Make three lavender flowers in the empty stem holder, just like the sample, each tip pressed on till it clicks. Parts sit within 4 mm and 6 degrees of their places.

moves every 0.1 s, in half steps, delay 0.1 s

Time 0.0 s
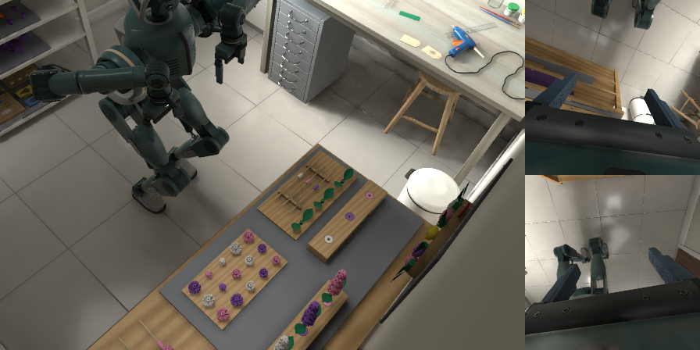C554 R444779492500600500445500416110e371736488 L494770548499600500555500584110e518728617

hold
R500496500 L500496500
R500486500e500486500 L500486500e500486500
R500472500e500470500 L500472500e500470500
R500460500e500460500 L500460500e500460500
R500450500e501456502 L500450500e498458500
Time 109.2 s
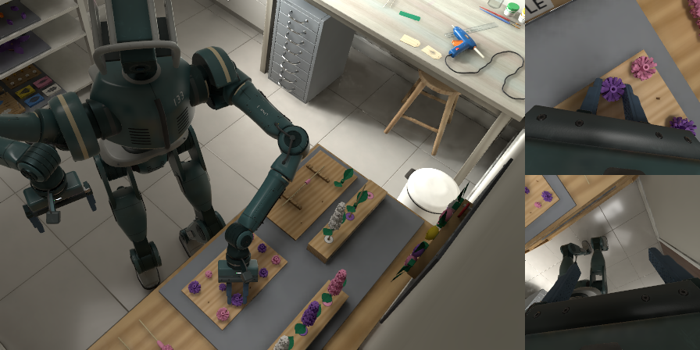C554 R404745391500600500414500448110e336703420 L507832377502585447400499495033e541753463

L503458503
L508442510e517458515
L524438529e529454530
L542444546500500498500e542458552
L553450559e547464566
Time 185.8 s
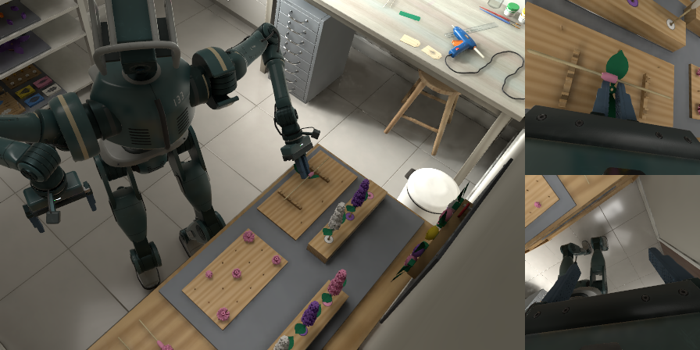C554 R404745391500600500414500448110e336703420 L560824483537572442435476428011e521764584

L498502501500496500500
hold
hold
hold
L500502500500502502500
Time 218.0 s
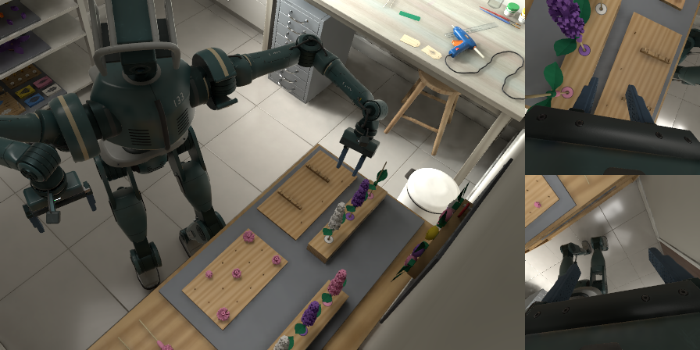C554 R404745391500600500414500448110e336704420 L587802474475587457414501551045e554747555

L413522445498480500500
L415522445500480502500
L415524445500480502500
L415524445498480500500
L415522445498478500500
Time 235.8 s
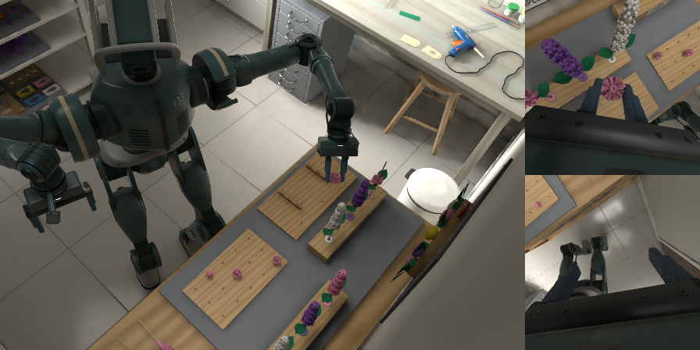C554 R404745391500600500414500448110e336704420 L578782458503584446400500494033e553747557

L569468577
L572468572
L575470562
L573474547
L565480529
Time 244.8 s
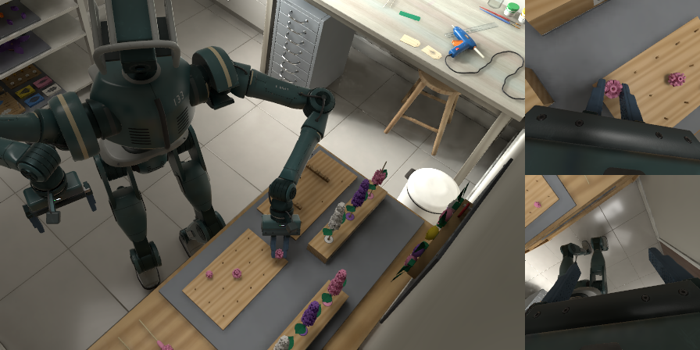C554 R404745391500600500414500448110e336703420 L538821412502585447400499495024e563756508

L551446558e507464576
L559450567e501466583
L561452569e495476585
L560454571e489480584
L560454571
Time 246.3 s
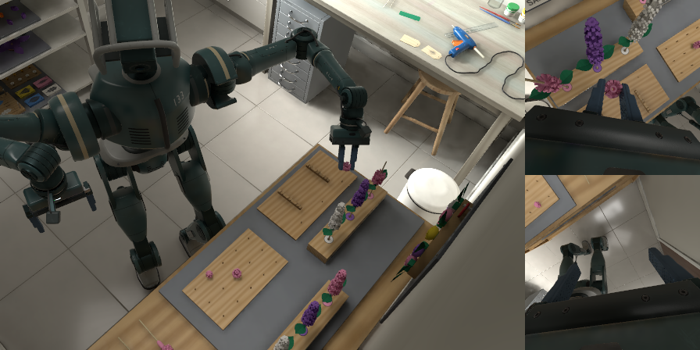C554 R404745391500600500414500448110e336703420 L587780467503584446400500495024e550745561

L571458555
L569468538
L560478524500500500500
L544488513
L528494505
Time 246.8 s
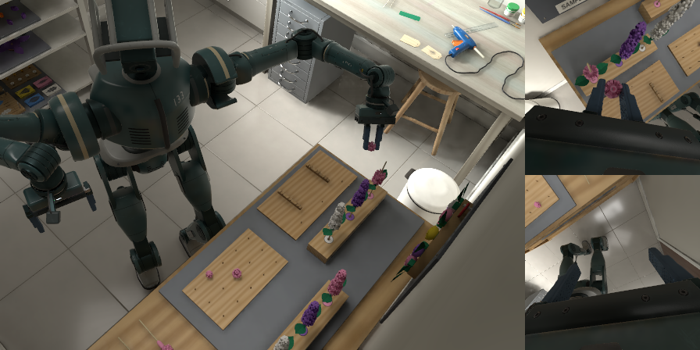C554 R404745391500600500414500448110e336703420 L604772477502584446400500496024e552744558

hold
hold
L500500500
hold
hold
L506500493
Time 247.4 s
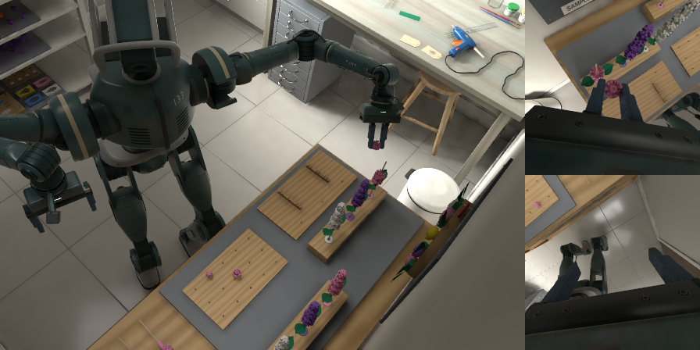C554 R404745391500600500414500448110e336703420 L606772477503584446400500495024e553744557

L514500485
L528500472
L538502464
L536504466
L527508474500498500500
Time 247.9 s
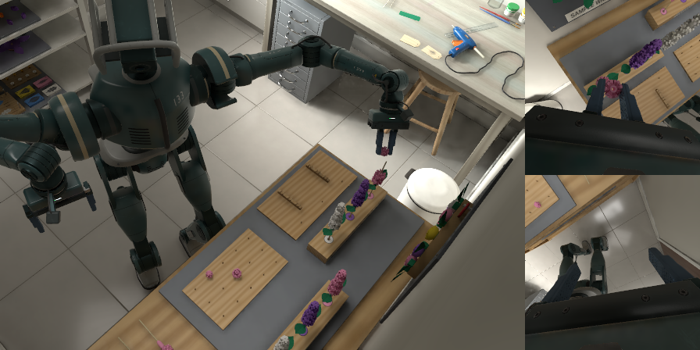C554 R404745391500600500414500448110e336703420 L613772470503584446400500496024e558744547

L514516485
L503526495
L500536500
L501548502
L501556502
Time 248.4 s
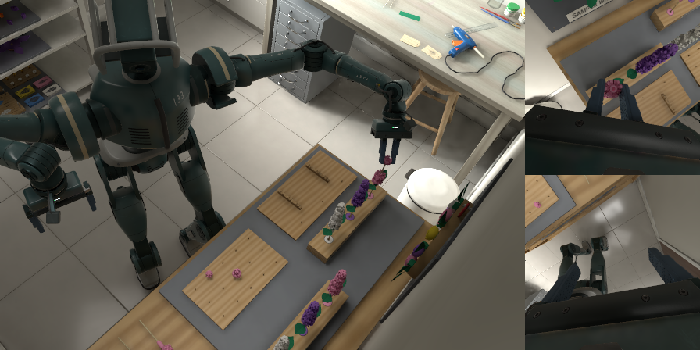C554 R404745391500600500414500448110e336703420 L615781468503584446400500495024e558745546

L500558502
L500546500
L500528500
L500514500
L500504500500500500512
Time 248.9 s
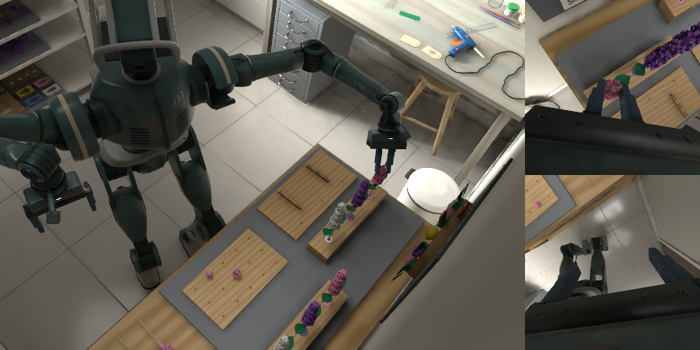C554 R404745391500600500414500448110e336703420 L615791468503584446400500495024e558746547

hold
hold
hold
hold
hold
hold
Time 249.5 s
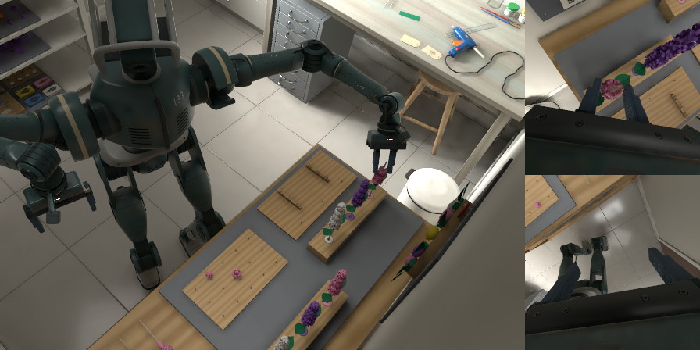C554 R404745391500600500414500448110e336703420 L615791468503584446400500495036e558746547

hold
L499490506
L498478514
L498462524
L493452529
L476460529
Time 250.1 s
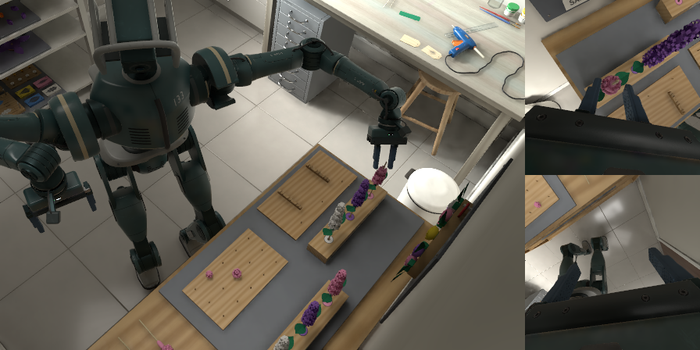C554 R404745391500600500414500448110e336703420 L615785472503584446400500494036e556745551

L456474526
L431488520
L413500511
L406514488
L408524464
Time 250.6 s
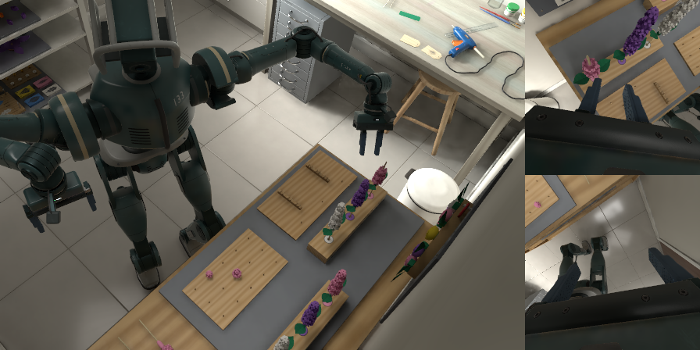C554 R404745391500600500414500448110e336703420 L597780477503584446400500494036e548743564

L415532443502500500500
L422534433
L425534429500502500500
L425534429
L425534429
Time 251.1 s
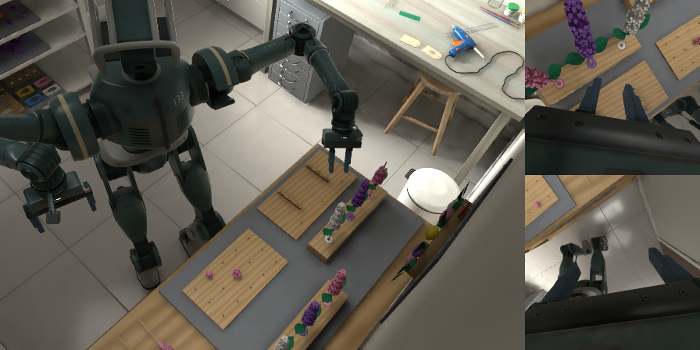C554 R404745391500600500414500448110e336703420 L577788463503585447400500495036e550743562

L425534429
L426534427
L426536427
L425534429e531518425
L425534429e528516416
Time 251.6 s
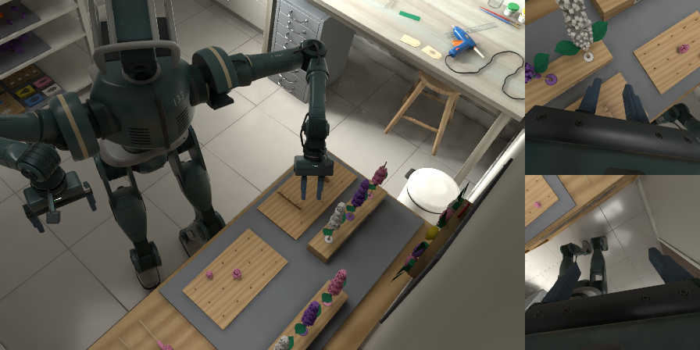C554 R404745391500600500414500448110e336703420 L554799441502585447400500495036e560749542

L425532429
L425534429
L425534431
L425534429
L425536429
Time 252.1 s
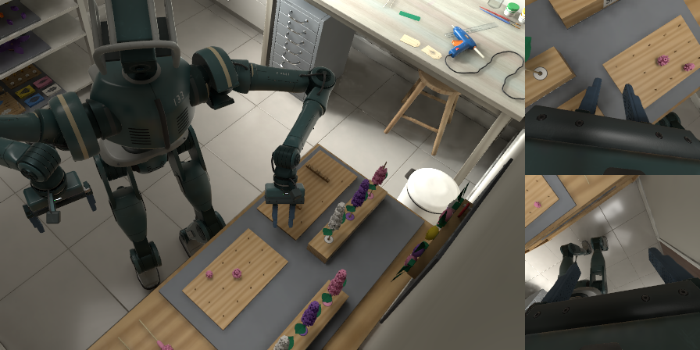C554 R404745391500600500414500448110e336703420 L533808422502585447400500496036e563757515

L425534429e485528397
L425534431e478528401
L426530434e470528406
L434528442e467528419
L446524451e469522436
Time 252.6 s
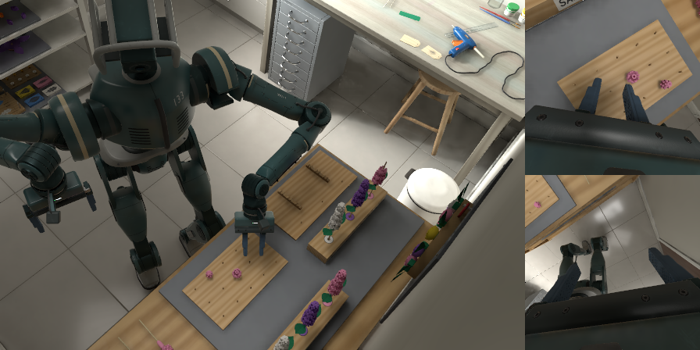C554 R404745391500600500414500448110e336703420 L513817404502585447400500496036e556765489

L463518466e476512455
L478510480e486510476
L490502491e494504490
hold
hold
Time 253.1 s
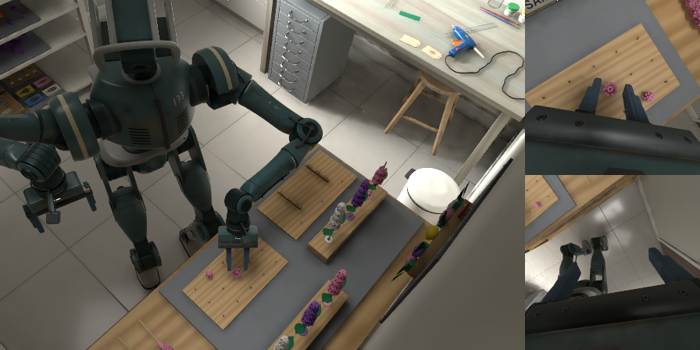C554 R404745391500600500414500448110e336703420 L505821397503585447400500496036e552767482

L500500500
L500502500
L500512500500500502500
L502524500
L502540500
L500550500
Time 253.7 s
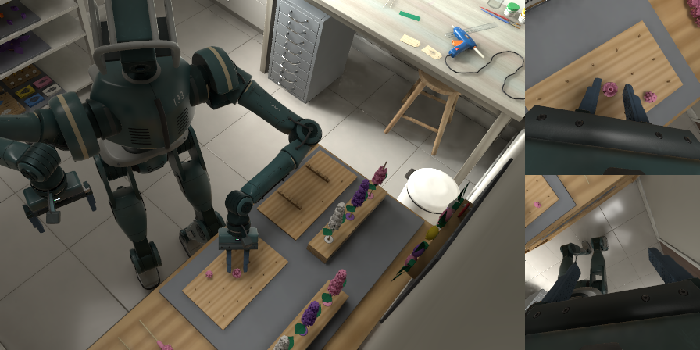C554 R404745391500600500414500448110e336703420 L506826397502585447400499496036e552769483

L500544500
L500530500
L500516500
hold
hold
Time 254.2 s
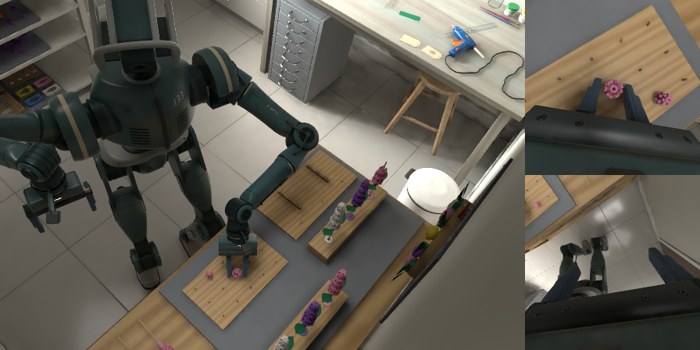C554 R404745391500600500414500448110e336703420 L506833397502585447400499496036e550773483

L500498500500500500486
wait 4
L500500500500500500497
hold
hold
L500490500
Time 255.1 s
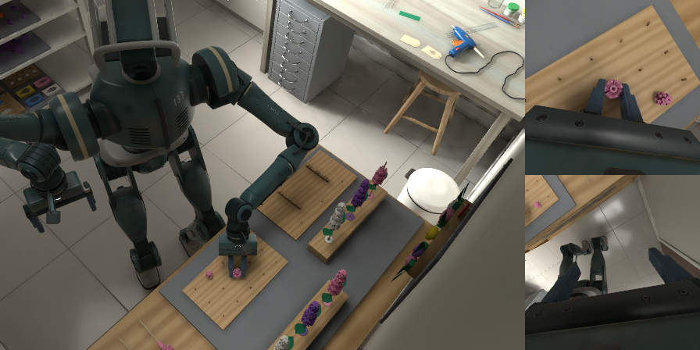C554 R404745391500600500414500448110e336703420 L506833397502585447400499496024e550773483

L500476500
L503456503
L510442511
L528440526e527460530
L549448543
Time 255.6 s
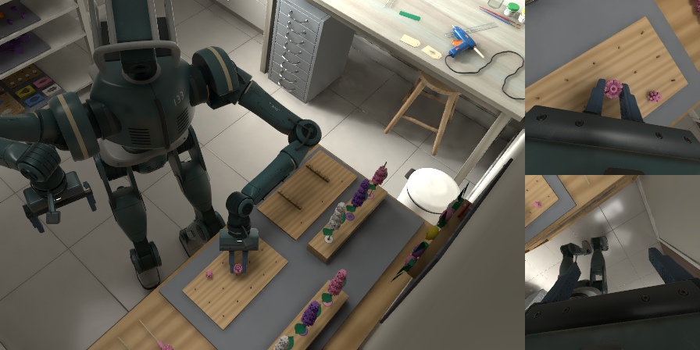C554 R404745391500600500414500448110e336703420 L507822399502585447400499496024e554767486

L564456556
L572460564
L574462566
L574462566
L576462567
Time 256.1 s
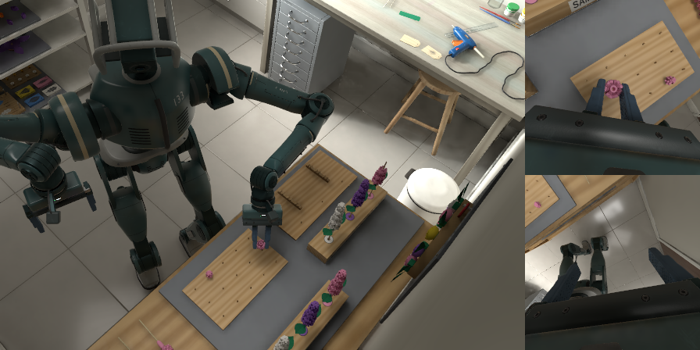C554 R404745391500600500414500448110e336703420 L526810415502585447400499496024e563758511

L574462566e504462596
L574462566e497464594
L576462567e489470592
L574462566
L574462566
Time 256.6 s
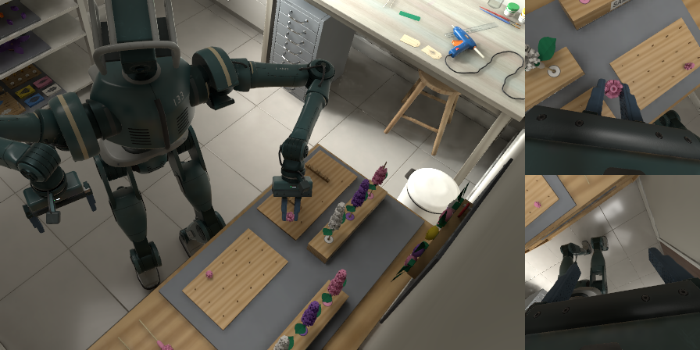C554 R404745391500600500414500448110e336703420 L546800433502585447400499495024e561749537

L576462567
L574462566
L573462568
L574462566500500498500
L574462566
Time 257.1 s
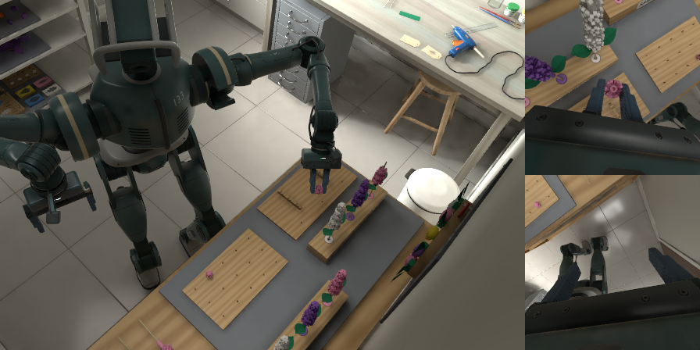C554 R404745391500600500414500448110e336703420 L567789451502584446400499495024e554745555

L574462566
L574462566
L574462566
L577462561
L580466551
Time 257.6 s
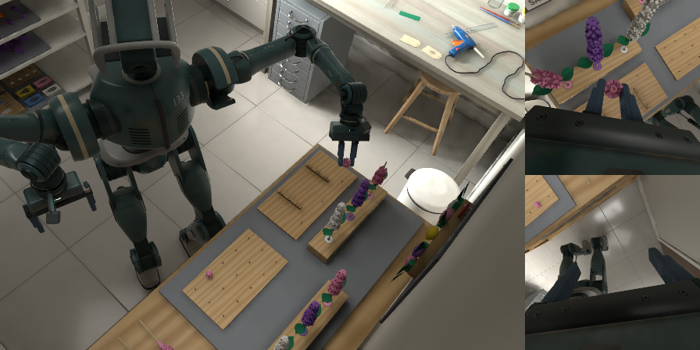C554 R404745391500600500414500448110e336703420 L587778469503584446400500495024e550744562

L575474538
L566482525
L547488512500500500500
L528494505
L514496502
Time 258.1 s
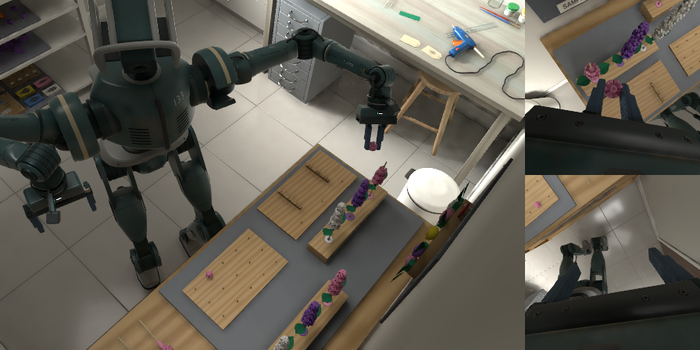C554 R404745391500600500414500448110e336703420 L605772477502584446400500495024e553744557

hold
hold
hold
L505502495
L514502487
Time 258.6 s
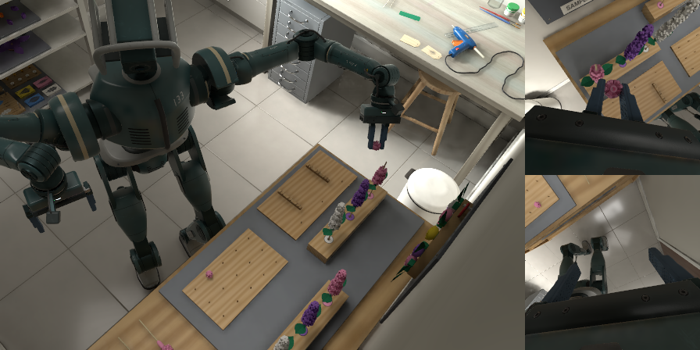C554 R404745391500600500414500448110e336703420 L606772477503584446400500495024e553744557

L525500475
L533500467
L536502466
L530504471
L517510484
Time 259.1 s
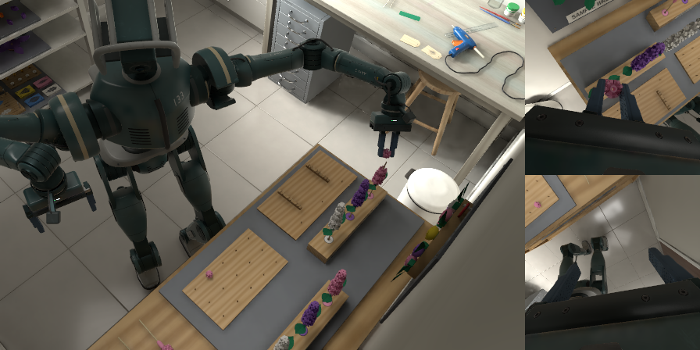C554 R404745391500600500414500448110e336703420 L614773469503584447400500495024e559745546

L508520494
L502528499
L500530500500498500500
L500532502
L500534502
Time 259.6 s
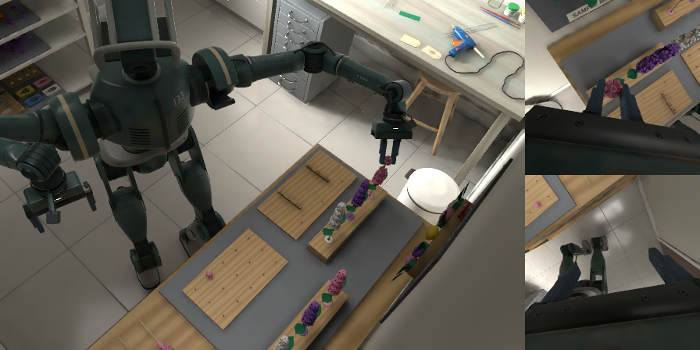C554 R404745391500600500414500448110e336703420 L615780468503585447400500494024e559746546

L500528500
L500522500
hold
L500502500500500500512
L500500500
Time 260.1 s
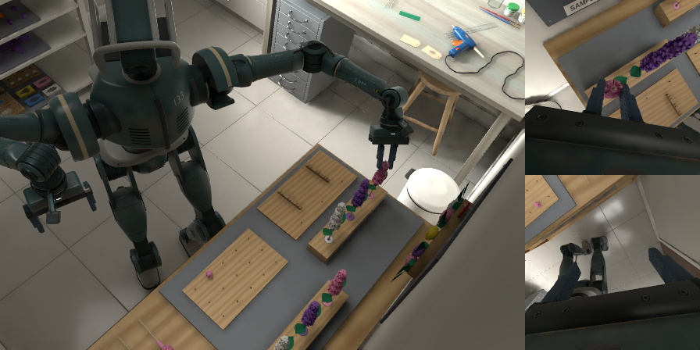C554 R404745391500600500414500448110e336703420 L615784468503585447400500494024e558747547

hold
hold
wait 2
L499492506
L499480512
L499462520
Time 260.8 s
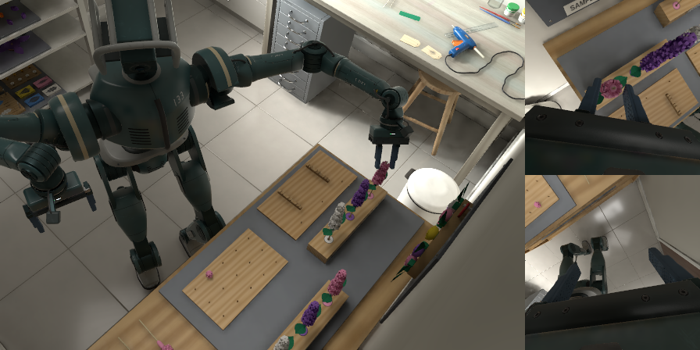C554 R404745391500600500414500448110e336703420 L615783469503585447400500494036e558746547

L495452528500500500495
L478458529
L460472527
L437486521
Re500500498 L417498512e464496559
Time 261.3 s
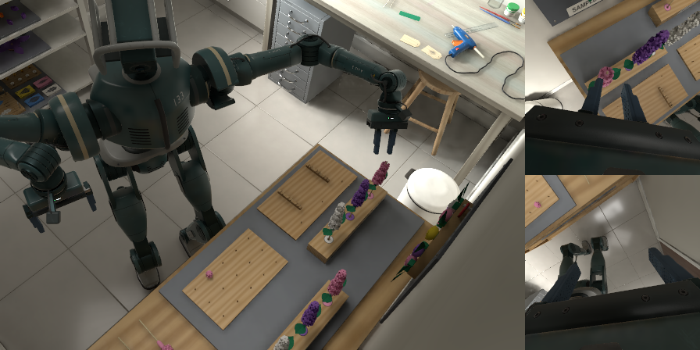C554 R404745391500600500414500448110e336703420 L609774476504584447400501494031e553744557

L406510497
L407520476500502500500
L412530457
L417532444
L421534438
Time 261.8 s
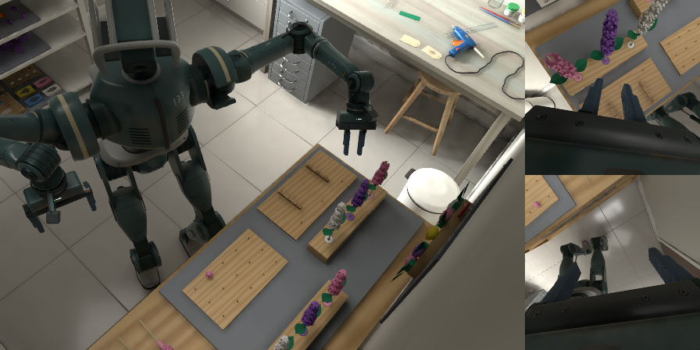C554 R404745391500600500414500448110e336703419 L586777472503585447400501495031e548743565

L423534437500500500500
L421534437
L421532438
L421534438
L423534439
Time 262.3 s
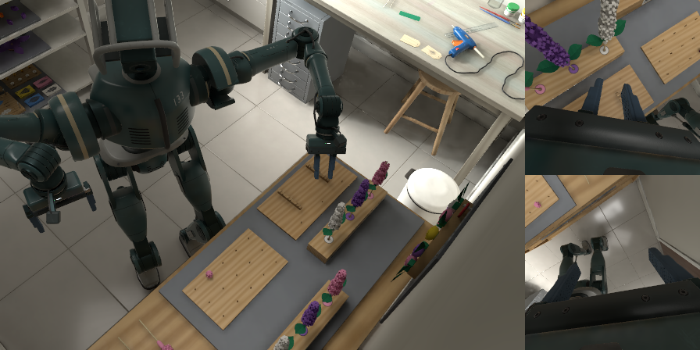C554 R404745391500600500414500448110e336703419 L562788454503585447400501495031e554745555

L423532439
L421534438
L421534437e531518419
L421534437e527514410
L421532438e520522404
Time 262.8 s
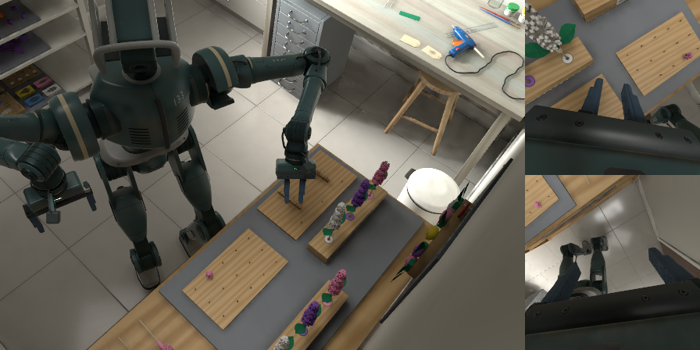C554 R404745391500600500414500448110e336703419 L540797437503585447400500495031e562750534

L420532440e513528400
L421532438
L421534438
L421534438
L420532440
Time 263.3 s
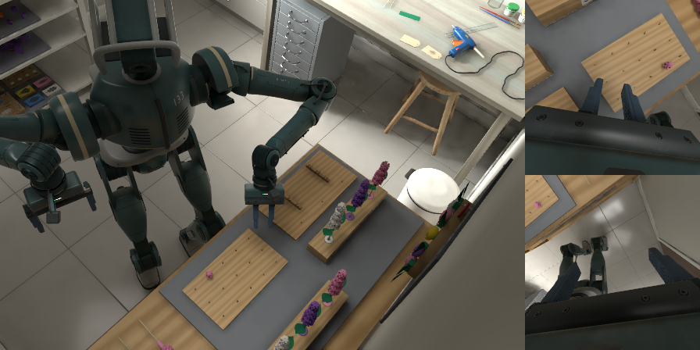C554 R404745391500600500414500448110e336703419 L518806421503585448400500495031e562759505

L420532440
L421534438498500501500e463526404
L421532438e455524408
L424530441
L432528450
